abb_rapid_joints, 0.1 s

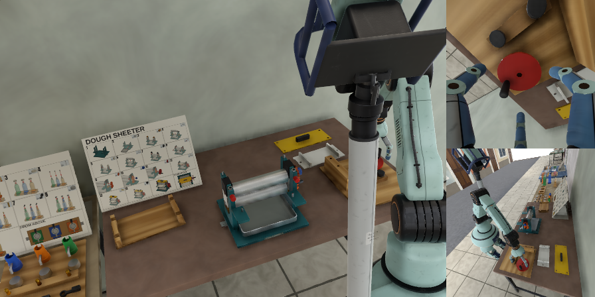R joints 28 29 98 5 38 -56, 465 -256 104, 10 -7 -99, 90 43 6, 121, tips 0 -71 146, 53 31 146, -63 37 147. Torso joints 251. Base. Camera -491 597 978, 80 -21 -57, -31 -95 -10
MoveAbsJ [27.5,29.1,97.7,4.8,38.3,-56.1], vmax, fine, tool0;
g_MoveTo 121.1;
Set_thumb [0.0,-71.0,146.4];
Set_index [53.2,30.9,146.4];
Set_middle [-63.4,36.6,146.7];
Set_torso [251.4];
Set_base [0.0,0.0,0.0];

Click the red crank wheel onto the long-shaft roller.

MoveAbsJ [27.5,28.9,97.6,4.7,38.6,-56.1], vmax, fine, tool0;
g_MoveTo 121.5;
Set_thumb [0.0,-71.1,146.4];
Set_index [53.1,30.8,146.5];
Set_middle [-63.2,37.1,146.7];
